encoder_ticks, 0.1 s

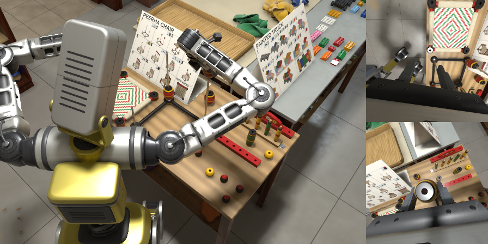R joints 117 65 -96 114 78 -107 94, 437 -360 1065, 31 -39 -87, -78 -62 0, 49. L joints 111 21 -101 92 -71 86 -76, 441 51 992, 0 0 -100, 59 -81 0, 54. Torso joints 362. Base. Camera -477 -252 1899, 62 -1 -78, -1 -100 0
3383,2786,951,3348,2931,836,3122,49,3307,2290,900,3097,1241,3032,1187,54,362,0,0,2048

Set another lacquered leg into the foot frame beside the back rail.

3369,2791,947,3358,2921,848,3131,45,3307,2290,900,3097,1241,3032,1187,54,362,0,0,2048
